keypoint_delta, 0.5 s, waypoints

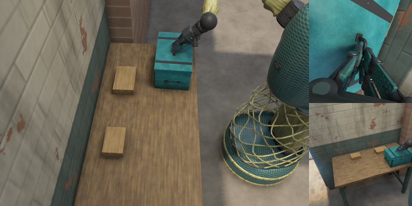R 113 999 1122, -66 75 6, -75 -66 8, 6. Camera 1191, 0 81 59, 100 0 0

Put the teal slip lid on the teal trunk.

R500512500496495501505503500
